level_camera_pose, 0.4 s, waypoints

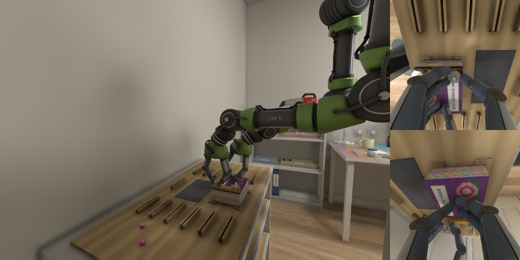R 146 270 702, -35 90 -25, 84 19 -50, 4, tips 0 -11 145, 12 10 147, -12 10 146. L 73 264 641, 1 100 0, -83 0 56, 16, tips 0 18 145, 12 -15 146, -12 -15 146. Base. Camera 357, 0 11 99, 100 3 0
R536568426465590475584519450004t500500500i500500500m500500500 L518566410501600500417500556016t500500500i500500500m500500500 B500500500

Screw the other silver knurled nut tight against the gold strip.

R537570426466590475585518450012t500499500i500517506 L518566410501600500400501499021t500502500i500497499m500497500
